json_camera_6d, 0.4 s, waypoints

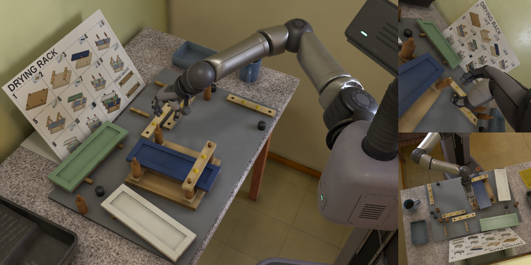R -90 -51 1233, -1 66 75, -90 -33 28, 37, tips 13 15 104, 20 64 105, 6 64 105, -8 34 55. Base. Camera 1055, 1 -66 -75
{"arm": {"position": [-0.090, -0.051, 1.233], "rotation": [-0.434, 0.673, -0.599, -0.901, -0.333, 0.279], "gripper": 0.037, "thumb": [0.013, 0.015, 0.104], "index": [0.020, 0.064, 0.105], "middle": [0.006, 0.064, 0.105], "ring": [-0.008, 0.034, 0.055]}, "base": [0.000, 0.000, 0.000]}

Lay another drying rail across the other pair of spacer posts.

{"arm": {"position": [-0.146, -0.049, 1.357], "rotation": [-0.452, 0.666, -0.593, -0.892, -0.347, 0.290], "gripper": 0.037, "thumb": [0.013, 0.015, 0.104], "index": [0.020, 0.064, 0.105], "middle": [0.006, 0.064, 0.105], "ring": [-0.008, 0.034, 0.056]}, "base": [0.000, 0.000, 0.000]}
